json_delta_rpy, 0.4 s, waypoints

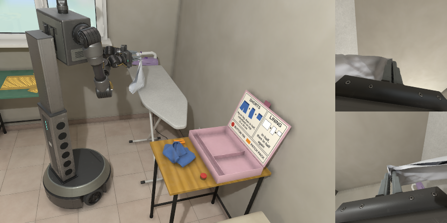R 548 -132 375, 99 -15 -1, -1 0 -100, 8. L 598 -38 380, 81 -59 -1, 1 -1 100, 2. Base. Camera -648 -1543 1049, 64 56 -53, 70 -71 9

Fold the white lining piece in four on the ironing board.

{"right": {"position": {"x": -0.4, "y": -0.5, "z": 0.8}, "rotation": {"roll": 0.0, "pitch": -0.2, "yaw": -0.1}, "grip": 0.05}, "left": {"position": {"x": 0.1, "y": 0.3, "z": 0.7}, "rotation": {"roll": -0.1, "pitch": -0.1, "yaw": 0.0}, "grip": 0.00}, "base": {"forward": -0.1, "left": 0.0, "turn_left": 0.0}}
